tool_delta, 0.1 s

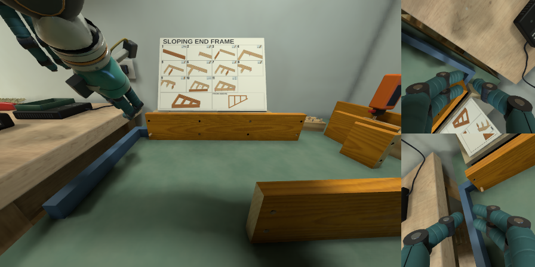R -189 80 323, -20 68 71, 86 47 -21, 13, tips 0 -15 145, 12 14 146, -12 14 147. L -303 -22 321, -1 94 35, -54 -30 79, 12, tips 0 15 146, 12 -15 147, -12 -14 147. Base. Head 0 25. Camera 232, 0 42 91, 100 0 0

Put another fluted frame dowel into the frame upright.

R501501499500500500499t500500500i500500500m500500499 L499499499500500500501t500500500i500500500m500500500 B497477507
